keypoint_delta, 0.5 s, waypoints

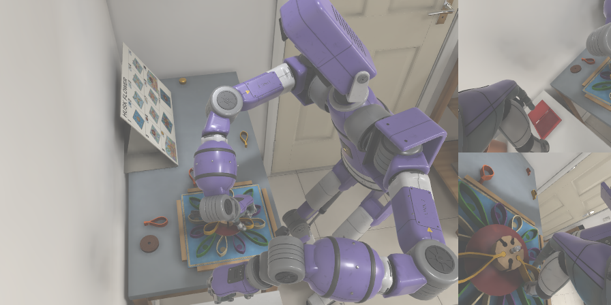R 45 1064 692, 31 95 -11, 34 0 94, 14, tips 15 26 124, 15 66 126, 7 44 67, -10 41 60. L -3 885 388, -1 100 -1, 100 1 -8, 41, tips 15 -8 124, 15 -85 125, 6 -43 74, -10 -41 66. Base. Camera 1106, 0 74 68, 100 1 0

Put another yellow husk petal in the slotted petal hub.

R500502500498500496502500504t500499500i500501500m500500500r500500500 L500500500496500501505500500t500500500i500500500m500500499r500500500 B499500500
